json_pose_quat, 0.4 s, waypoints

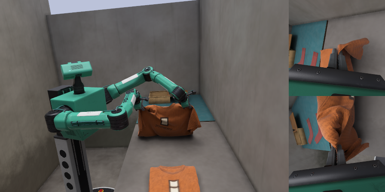R 380 307 295, 5 67 -74, 24 -73 -64, 3. L 715 425 297, 22 68 -70, 26 -73 -63, 3. Base. Camera 1049 -1055 840, -41 87 -28, 91 41 -8
{"right": {"position": [0.380, 0.307, 0.295], "rotation": [0.354, -0.927, -0.105, -0.067], "gripper": 0.003}, "left": {"position": [0.715, 0.425, 0.297], "rotation": [0.358, -0.918, -0.081, -0.149], "gripper": 0.003}, "base": [0.000, 0.000, 0.000]}

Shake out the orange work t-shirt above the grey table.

{"right": {"position": [0.397, 0.249, 0.235], "rotation": [0.372, -0.921, -0.101, -0.061], "gripper": 0.000}, "left": {"position": [0.737, 0.367, 0.239], "rotation": [0.382, -0.909, -0.072, -0.152], "gripper": 0.000}}
